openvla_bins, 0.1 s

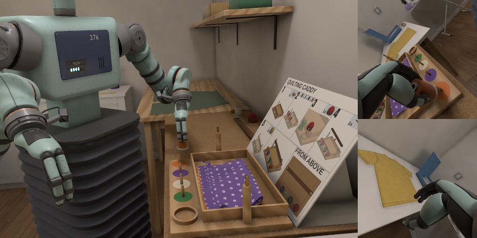R -190 119 446, 23 97 8, 60 -8 -80, 45, tips 13 10 105, 18 68 105, 3 68 105. L 8 58 908, 7 95 29, -7 -29 96, 28, tips 13 -18 104, 18 -58 105, 4 -59 105. Base. Camera 424, -7 -96 -29

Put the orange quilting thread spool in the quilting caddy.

128 128 128 128 128 128 143 128 128 128 128 128 128 128 128 128 125 130 126 128 131 129 42 128 128 128 128 128 128 128 128 128 128 128 128
